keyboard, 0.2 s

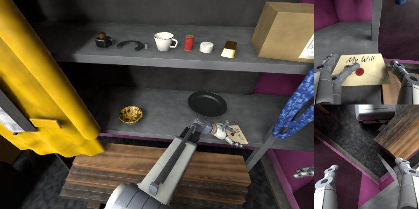R 556 566 198, 0 100 0, -63 0 78, 126, tips 0 -75 146, 12 74 147, -12 74 147. L 433 706 531, 93 37 4, 1 9 -100, 96, tips 0 65 146, 12 -74 146, -12 -24 147. Camera 1415, 0 67 74, 100 0 0

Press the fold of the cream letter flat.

L> a1 f3 s7 i7 x4 middle 0 5 -2
